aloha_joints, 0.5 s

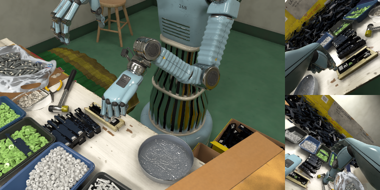R joints 103 45 -55 104 55 -98 74, 612 7 319, 0 0 -100, 100 0 0, 108, tips 16 23 126, 25 155 127, 7 155 127, -11 156 122, -28 156 103. L joints 40 16 -10 109 5 -91 23, 625 116 57, -7 0 -100, -100 0 7, 0, tips 17 -77 126, 18 -96 127, 7 -71 68, -9 -65 57, -22 -63 51. Torso joints 259. Camera 998 556 626, -58 -49 -64, -65 76 1
[0.701, 0.273, -0.167, 1.903, 0.089, -1.590, 0.408, 0.00, 0.017, -0.077, 0.126, 0.018, -0.096, 0.127, 0.007, -0.071, 0.068, -0.009, -0.065, 0.057, -0.022, -0.063, 0.051, 1.802, 0.782, -0.963, 1.822, 0.964, -1.708, 1.291, 1.00, 0.016, 0.023, 0.126, 0.025, 0.155, 0.127, 0.007, 0.155, 0.127, -0.011, 0.156, 0.122, -0.028, 0.156, 0.103, 0.259]

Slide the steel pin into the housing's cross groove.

[0.675, 0.271, -0.175, 1.886, 0.079, -1.548, 0.410, 0.00, 0.016, -0.075, 0.127, 0.018, -0.093, 0.128, 0.007, -0.069, 0.081, -0.009, -0.063, 0.071, -0.020, -0.061, 0.063, 1.801, 0.782, -0.963, 1.822, 0.964, -1.708, 1.291, 1.00, 0.016, 0.023, 0.126, 0.025, 0.155, 0.127, 0.007, 0.155, 0.127, -0.011, 0.156, 0.122, -0.028, 0.156, 0.103, 0.259]
